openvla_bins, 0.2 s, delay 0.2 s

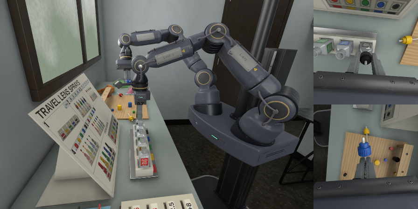R -162 -127 884, 6 99 9, -92 9 -37, 2. L -79 48 707, -6 92 38, -18 -38 91, 26. Base. Camera 410, 6 -93 -37

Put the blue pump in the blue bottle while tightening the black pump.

128 128 128 128 128 128 0 128 128 128 124 206 159 39 128 128 128
